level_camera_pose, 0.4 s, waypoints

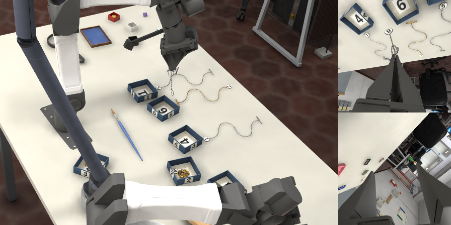R 346 968 786, 63 50 59, -29 -55 78, 75. L 102 912 1232, 39 92 0, 5 -2 100, 3. Camera 1088, 7 66 75, 99 -10 0
R586742446563550559471445578075 L526728558539592500505498600003

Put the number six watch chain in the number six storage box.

L524729561539592501502498600000
